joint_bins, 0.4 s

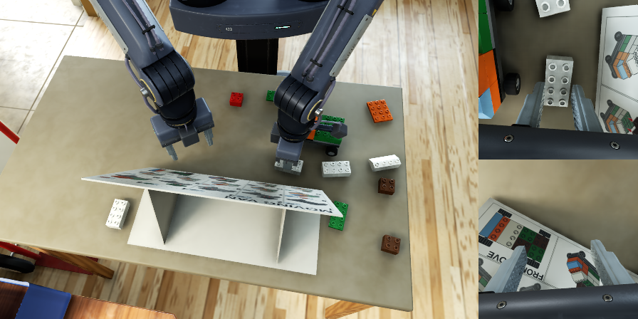R joints 8 50 19 92 -46 52 14, 513 -159 113, 0 0 -100, -42 91 0, 72. L joints -9 63 6 86 -39 42 -63, 512 60 47, 0 0 -100, 95 -30 0, 30. Torso joints 529. Base. Camera 895 -20 773, -47 -5 -88, 0 100 -5

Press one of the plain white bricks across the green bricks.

128 128 128 128 128 128 128 168 129 134 126 126 126 123 129 69 128 128 128 128
